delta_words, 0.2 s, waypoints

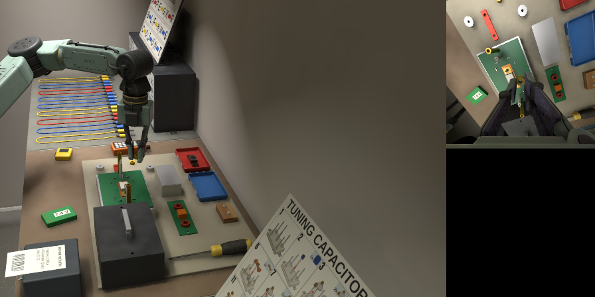R -190 597 1120, 0 100 1, 100 0 -7, 14. Base. Camera 750, 3 45 89, 100 -7 0

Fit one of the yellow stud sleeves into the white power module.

R left 16 down 13 near 40 tipnear 1 close 4 B500500500
